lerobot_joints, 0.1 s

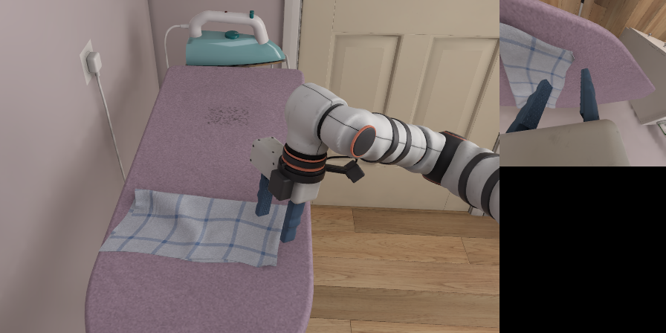R joints 22 65 127 86 -110 6, 392 -293 977, 14 16 -98, -58 81 5, 60. Torso joints 722. Camera 418 246 1562, 4 -76 -64, -100 -6 0
{"j1.pos": 21.6, "j2.pos": 65.0, "j3.pos": 127.2, "j4.pos": 85.9, "j5.pos": -109.9, "j6.pos": 5.9, "grip.pos": 63, "t1.pos": 721.8}

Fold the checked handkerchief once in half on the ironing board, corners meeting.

{"j1.pos": 24.8, "j2.pos": 65.1, "j3.pos": 127.6, "j4.pos": 89.7, "j5.pos": -112.4, "j6.pos": 6.4, "grip.pos": 63, "t1.pos": 721.8}
